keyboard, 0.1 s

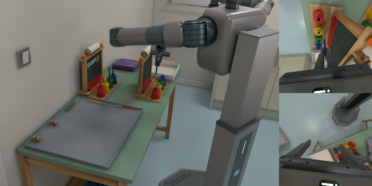R 504 482 1861, 0 100 1, -77 0 -64, 128. L 164 682 1786, -3 85 53, -100 -7 6, 10. Base. Camera 1671, 3 46 89, 100 -6 0

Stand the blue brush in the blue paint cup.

L> d12 r3 w24 i4 l1 x4
